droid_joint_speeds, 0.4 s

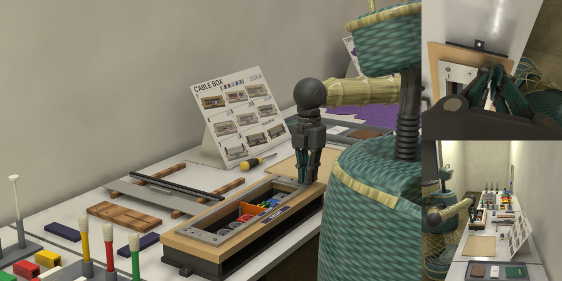R joints 113 58 90 136 113 95 -24, 480 -181 94, -1 0 -100, -98 -21 1, 7. Torso joints 366. Base. Camera -621 964 698, 77 -57 -30, -60 -80 -2

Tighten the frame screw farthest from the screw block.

[0.20, 0.00, -0.19, 0.04, 0.05, -0.10, 1.94, 1.00, -0.002, 0.000, 0.000, 0.000]
